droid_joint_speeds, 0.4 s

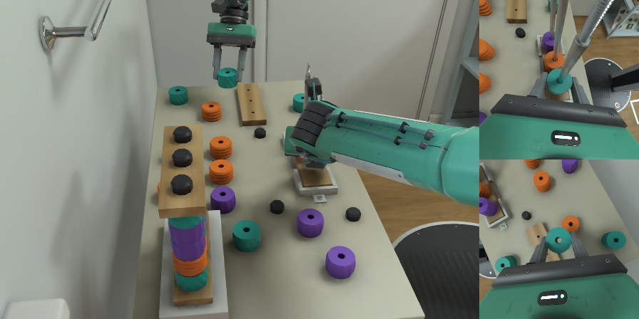R joints 89 39 -97 77 -65 59 -48, 721 -163 96, 10 52 -85, 98 -19 0, 46. L joints 95 50 -114 107 132 -42 112, 532 121 72, -10 -70 -70, -99 14 0, 48. Torso joints 530. Base. Camera 646 881 616, 4 -80 -59, -100 -4 -2

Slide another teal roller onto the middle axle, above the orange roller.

[0.36, 0.04, -0.23, 0.64, -0.49, -0.31, 1.43, 0.67, -0.09, -0.02, -0.01, -0.03, -0.05, 0.06, -0.05, 0.42, 0.000, 0.000, 0.000, 0.000]
